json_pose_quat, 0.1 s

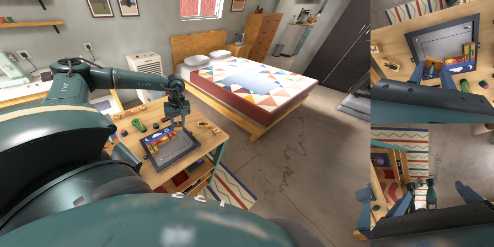R 356 -216 319, 0 0 -100, 0 -100 0, 110. L 405 355 147, 0 -1 -100, -75 66 0, 39. Base. Head 39 44. Camera 93 52 569, 56 46 -69, 64 -77 0
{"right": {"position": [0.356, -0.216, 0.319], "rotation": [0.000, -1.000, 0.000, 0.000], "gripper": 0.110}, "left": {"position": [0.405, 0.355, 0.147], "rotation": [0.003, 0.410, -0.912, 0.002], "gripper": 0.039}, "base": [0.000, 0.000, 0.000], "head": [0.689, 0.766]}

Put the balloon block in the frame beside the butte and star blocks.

{"left": {"position": [0.428, 0.375, 0.118], "rotation": [0.002, 0.514, -0.858, 0.002], "gripper": 0.030}}
